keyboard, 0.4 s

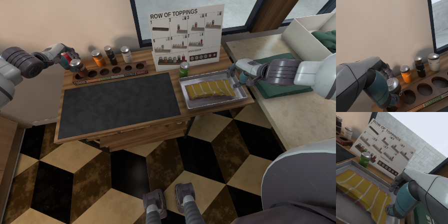R 342 559 463, -2 99 14, -22 -14 96, 42, tips 22 27 153, 33 89 154, 9 89 154. L -493 534 550, 14 94 29, 21 26 -94, 48, tips 21 -22 153, 34 -92 154, 9 -90 154. Base. Camera 1421, 0 90 44, 100 0 0

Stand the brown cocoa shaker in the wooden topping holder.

L> a29 r1 s1 x15
